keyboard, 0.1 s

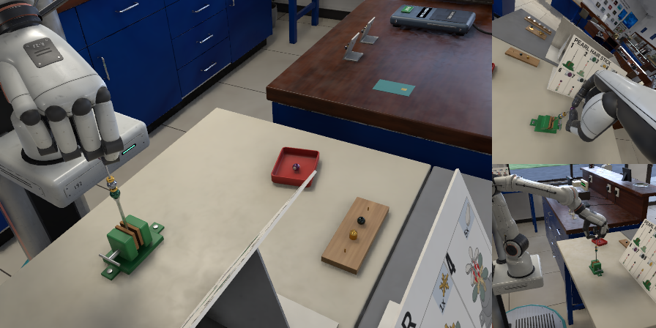R -240 376 519, 3 100 -3, 65 -4 -76, 0, tips 24 51 155, 26 80 157, 9 63 93, -14 60 83, -31 58 75. Camera 579, -5 61 79, 100 8 0

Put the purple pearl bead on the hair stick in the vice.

> f1
